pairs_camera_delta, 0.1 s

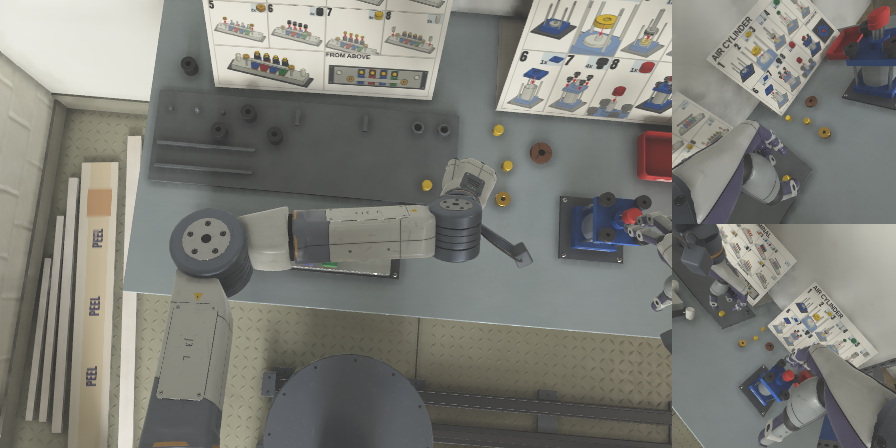R 456 61 852, -1 16 99, -22 -96 15, 96, tips 15 -12 123, 21 106 124, 4 106 125, -13 107 122, -28 104 102. L 218 -44 982, -2 16 99, -49 86 -15, 22, tips 15 -21 124, 15 -73 125, 7 -43 74, -10 -41 66, -21 -39 59. Camera 1078, 1 -16 -99

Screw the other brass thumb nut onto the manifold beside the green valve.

R: position x=+0 y=+0 z=+0 rotation rx=+0.0 ry=-0.1 rz=+0.0 thumb thumb_x=+0 thumb_y=+0 thumb_z=+0 index index_x=+0 index_y=+0 index_z=+0 middle middle_x=+0 middle_y=+0 middle_z=+0 ring ring_x=+0 ring_y=+0 ring_z=+0 little little_x=+0 little_y=+0 little_z=+0 | L: position x=+60 y=-9 z=+16 rotation rx=+0.5 ry=+1.2 rz=+3.7 grip=+1 thumb thumb_x=+0 thumb_y=+0 thumb_z=+0 index index_x=+0 index_y=-1 index_z=+0 middle middle_x=+0 middle_y=+0 middle_z=+0 ring ring_x=+0 ring_y=+0 ring_z=+0 little little_x=+0 little_y=+0 little_z=+0
